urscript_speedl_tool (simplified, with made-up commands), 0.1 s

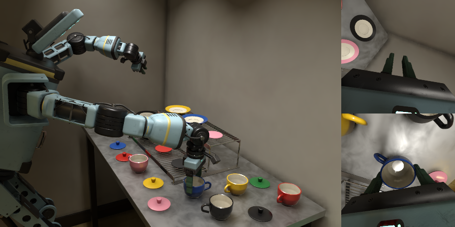R 109 616 983, 0 100 -1, -43 -1 -90, 81. L -151 337 1806, 28 63 73, 23 -78 58, 23. Base. Camera 666, 1 32 95, 100 -3 0

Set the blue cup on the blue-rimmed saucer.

right: speedl(in_tool([-0.003, -0.003, -0.040, 0.00, 0.00, 0.00]), a=5)
right: rq_move(90)
left: speedl(in_tool([0.000, 0.000, 0.000, 0.00, 0.00, 0.00]), a=5)
left: rq_move(201)
set_base([0.000, 0.000, 0.00])
